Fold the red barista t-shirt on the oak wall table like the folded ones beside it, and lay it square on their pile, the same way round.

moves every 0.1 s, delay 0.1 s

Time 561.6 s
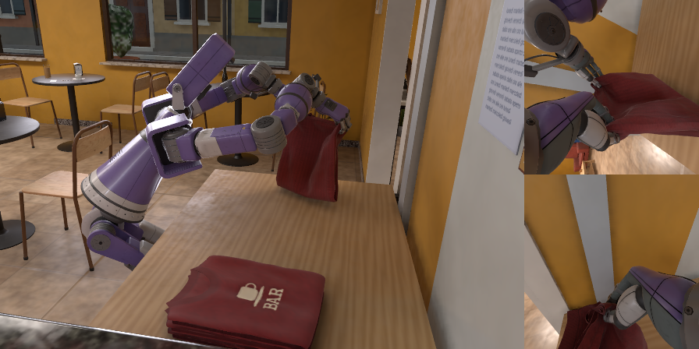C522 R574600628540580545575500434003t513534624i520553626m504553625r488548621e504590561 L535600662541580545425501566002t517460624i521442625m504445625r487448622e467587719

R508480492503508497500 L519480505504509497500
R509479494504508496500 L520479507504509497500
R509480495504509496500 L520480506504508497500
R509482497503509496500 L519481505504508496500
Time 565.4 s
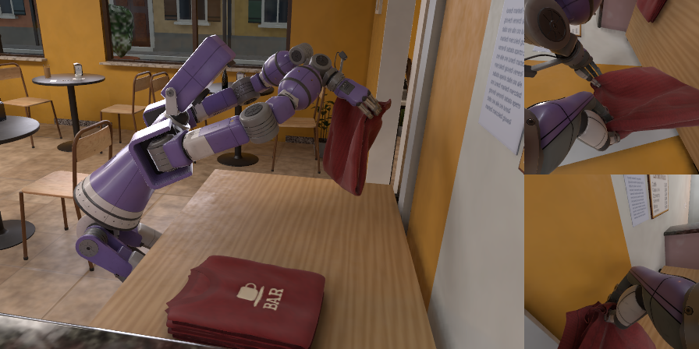C522 R587574574574564519526500403003t513535624i521553626m506554626r488548621e496579549 L573574624574564519474500597001t518459624i521441625m504444625r487448622e483580677

B490463452
B489461449
B489460447
B489461448
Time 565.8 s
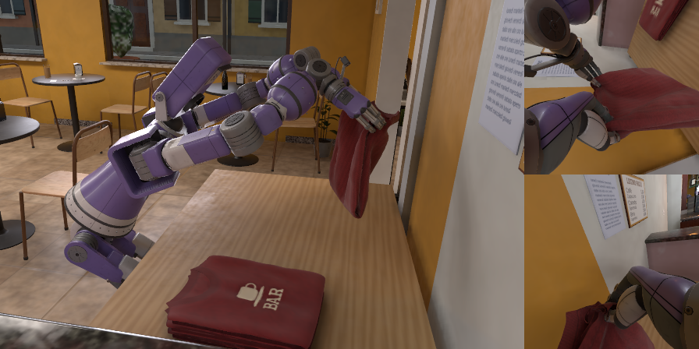C522 R577574532576564509512500401003t513535624i521553626m506554626r488548621e485579520 L572574583576564509488500599001t518459624i521441625m504444625r487448622e489580649

B489461448
B489461448
B490462450
B490463452
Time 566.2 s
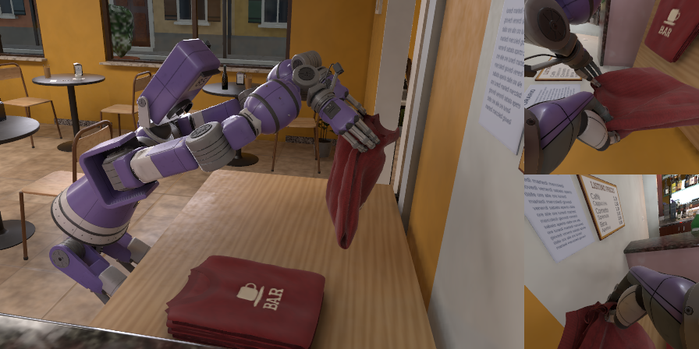C522 R561574488576564497497500400003t512536624i521553626m506555626r488548621e467579491 L563574540576564497503500600001t518459624i521441625m504444626r487448622e491580618

B491464453
B491466455
B492469459
B493472463
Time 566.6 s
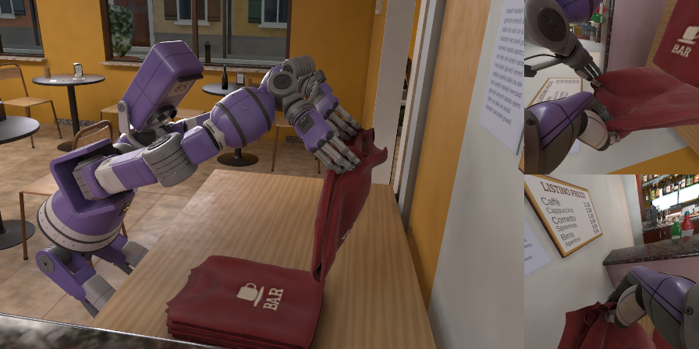C522 R541574452575564487483500401003t512536624i521553626m506555626r488548621e448579467 L550574503575564487517500599001t518459624i521441625m504444626r487448622e490580590

Rm499488494 B494476468
B495479472
B495482476
B497486482
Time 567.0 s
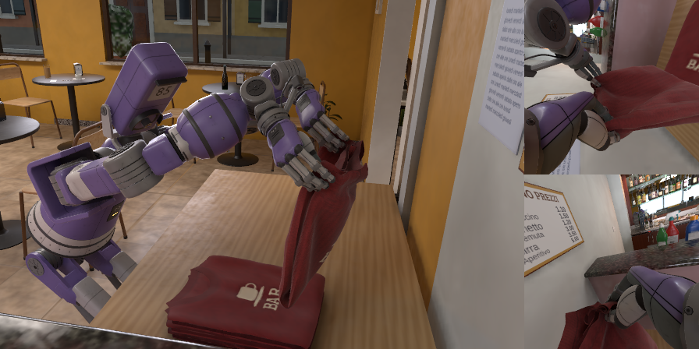C522 R525574430574564480474500403003t512536624i521553626m504555626r488548621e433579451 L539574480574564480526500597001t518459624i521441625m504444626r487448622e486580570

B498490488
B499495493
hold
hold
